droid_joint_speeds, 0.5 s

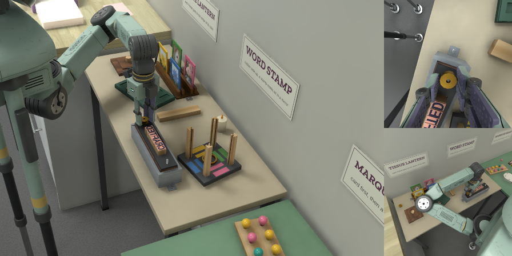R joints -27 104 60 131 59 102 155, 453 -207 90, 0 0 -100, 100 7 0, 28. Torso joints 579. Base. Camera -216 -1160 990, 53 57 -63, 76 -64 5

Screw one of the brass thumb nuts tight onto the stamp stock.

[-0.09, 0.15, 0.06, 0.00, -0.06, -0.15, -0.61, 0.73, 0.001, 0.000, 0.000, 0.000]
